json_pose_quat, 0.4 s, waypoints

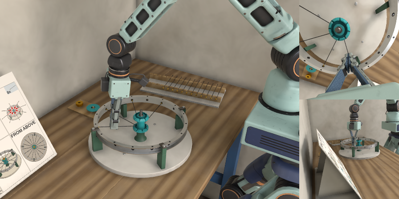R 505 211 93, 7 7 -99, -71 71 0, 0. Base. Camera -59 972 752, 42 -75 -51, -86 -51 3
{"arm": {"position": [0.505, 0.211, 0.093], "rotation": [0.047, -0.382, 0.923, 0.019], "gripper": 0.000}, "base": [0.000, 0.000, 0.000]}

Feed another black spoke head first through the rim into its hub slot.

{"arm": {"position": [0.502, 0.209, 0.088], "rotation": [0.079, -0.381, 0.920, 0.034]}}
